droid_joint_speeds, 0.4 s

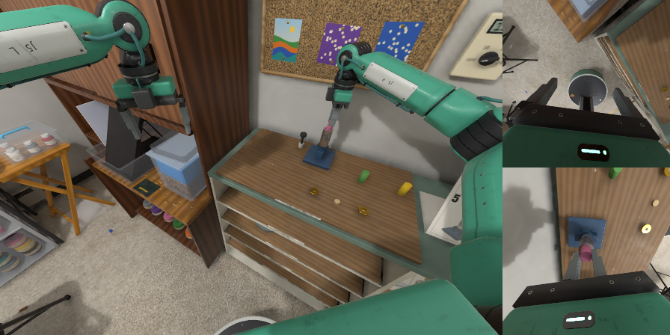R joints 98 52 -85 74 -88 103 -41, 673 -437 1052, 0 0 -100, -89 46 0, 22. L joints 117 31 -95 95 -67 97 -116, 570 121 1139, 0 0 -100, 0 -100 0, 110. Torso joints 580. Base. Camera 138 -18 1377, 72 -15 -68, -20 -98 0

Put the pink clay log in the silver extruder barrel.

[-0.03, 0.01, -0.01, 0.03, -0.02, -0.04, 0.01, 0.82, 0.00, 0.00, 0.00, 0.00, 0.00, 0.00, 0.00, 0.00, 0.000, 0.000, 0.000, 0.000]
